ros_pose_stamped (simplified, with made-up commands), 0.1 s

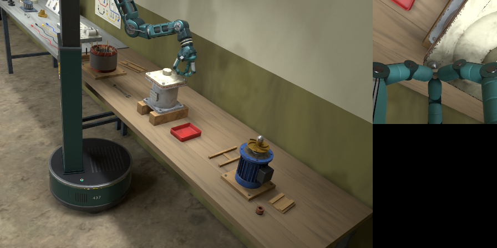R 414 -365 247, 0 0 -100, -40 92 0, 8, tips 0 -12 136, 11 7 136, -10 6 136. Base. Camera -241 -1971 986, 35 79 -51, 94 -33 13
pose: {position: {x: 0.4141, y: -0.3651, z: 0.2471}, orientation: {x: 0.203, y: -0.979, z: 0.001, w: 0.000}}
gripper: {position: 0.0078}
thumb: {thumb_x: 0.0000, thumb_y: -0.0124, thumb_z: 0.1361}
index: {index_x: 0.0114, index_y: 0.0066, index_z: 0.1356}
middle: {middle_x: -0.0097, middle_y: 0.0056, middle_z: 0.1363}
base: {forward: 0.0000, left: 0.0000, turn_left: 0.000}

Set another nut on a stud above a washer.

pose: {position: {x: 0.4155, y: -0.3655, z: 0.2420}, orientation: {x: 0.229, y: -0.973, z: 0.001, w: 0.000}}
gripper: {position: 0.0000}
thumb: {thumb_x: 0.0000, thumb_y: -0.0073, thumb_z: 0.1330}
index: {index_x: 0.0044, index_y: 0.0006, index_z: 0.1296}
middle: {middle_x: -0.0026, middle_y: -0.0004, middle_z: 0.1295}
base: {forward: 0.0001, left: 0.0000, turn_left: 0.000}
